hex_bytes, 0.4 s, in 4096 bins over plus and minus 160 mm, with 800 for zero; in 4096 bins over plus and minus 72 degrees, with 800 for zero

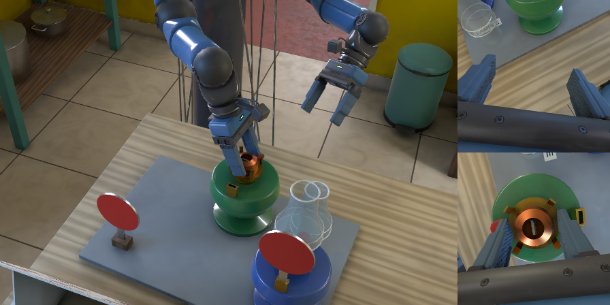R 60 858 906, 32 93 -16, -46 0 -89, 59. L 238 855 1066, -49 66 -56, -52 30 80, 94. Base. Camera 1040, 2 68 73, 100 -3 0

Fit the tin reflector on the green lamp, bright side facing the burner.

7219295827A27C87DCAE4800800800800800800000800800800
